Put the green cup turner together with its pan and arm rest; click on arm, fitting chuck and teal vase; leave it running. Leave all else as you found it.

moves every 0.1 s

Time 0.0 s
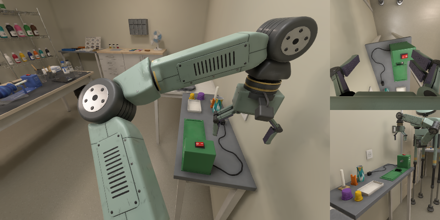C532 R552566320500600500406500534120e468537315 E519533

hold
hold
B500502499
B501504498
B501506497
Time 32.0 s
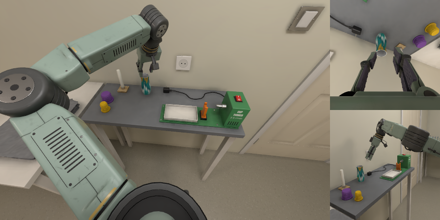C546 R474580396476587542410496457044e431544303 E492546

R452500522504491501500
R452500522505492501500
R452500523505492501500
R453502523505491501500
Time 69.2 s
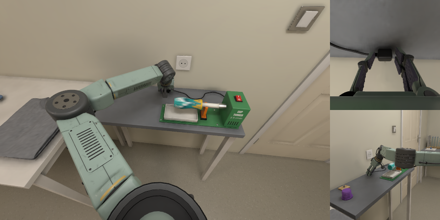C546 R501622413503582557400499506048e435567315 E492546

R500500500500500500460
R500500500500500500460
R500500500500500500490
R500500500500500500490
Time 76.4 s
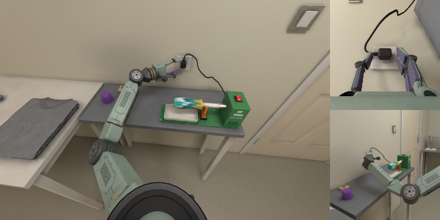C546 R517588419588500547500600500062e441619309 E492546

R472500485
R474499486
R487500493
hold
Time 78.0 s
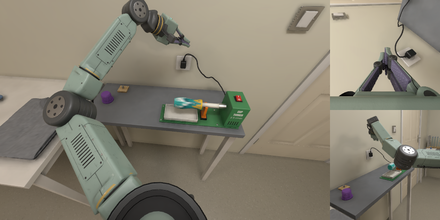C546 R524551405575552540445583495000e434566314 E492546

R540486476497504518500
R543494474496504518500
R544501473496505518500
R544506473496505519500
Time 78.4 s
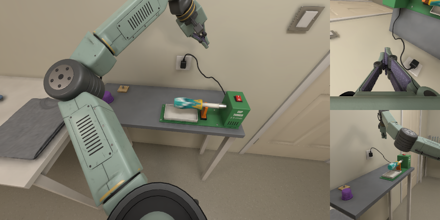C546 R543549394561573532424565495000e446547318 E492546

R541512475495505518500e539483517
R541517474495506518500e544499525
R541522475494506517500e545501523
R539526477494506517500e546501520
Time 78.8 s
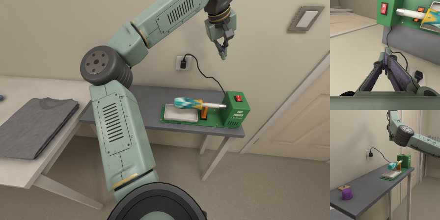C546 R560557383541589522409542498000e464543326 E492546

R536530477494507518500e548501517
R533534479494507517500
R532535480494506517500
R531534480493506516500
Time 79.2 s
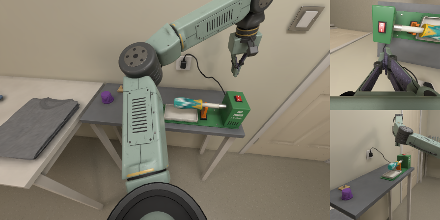C546 R575571374518598510402518505000e484543332 E492546

R528536481492507516500
R524539484492507515500e545507504
R515534490495504510500e528506502
R507526495498502504500
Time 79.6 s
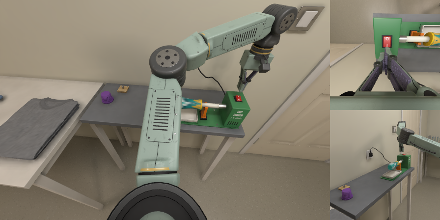C546 R583586368500600500401500512000e501545333 E492546

R502519499500501501500
R501513500
R500509500
R499509500
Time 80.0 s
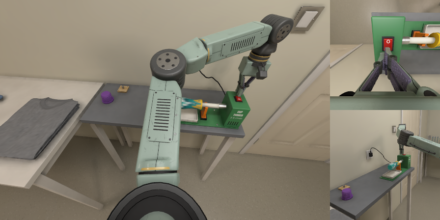C546 R584591368500600501401500512000e501548334 E492546

R499509500
R500509500
R500505500
R500499500
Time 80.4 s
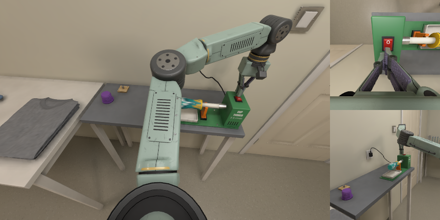C546 R584591368500600500401500512000e501548334 E492546

R500490500
R500482499
R500486499
hold
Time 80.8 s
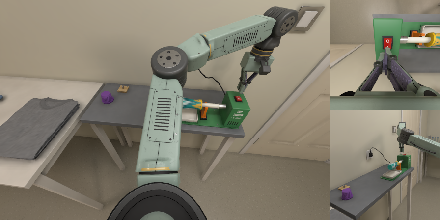C546 R583586368500600500401500512000e502546334 E492546

R500500501
hold
hold
hold
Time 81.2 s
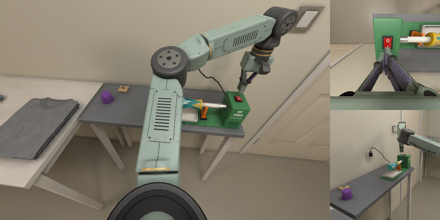C546 R583586368500600500401500512000e502546333 E492546

hold
hold
hold
R499490499500500500540
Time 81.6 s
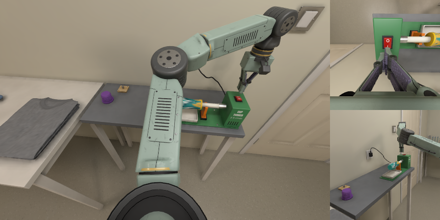C546 R583586368500600500401500512000e502546333 E492546

R498480496500500500540
R492474486500500500540
R485475475500500500540
R480479467500500500540
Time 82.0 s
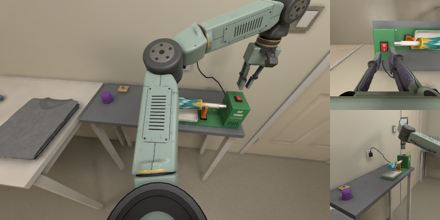C546 R579575360501600501401500512023e498541331 E492546

R478484462499500501540
R477488461499500501540
R478489462499500500540
R481491468499500500540
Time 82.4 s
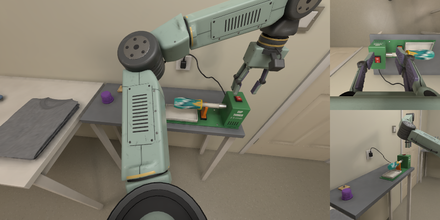C546 R570570344500600501401500512059e486536329 E492546

R487493477499500500540
R493497488499500501540
R498499496499500501540
R500500500499500500538
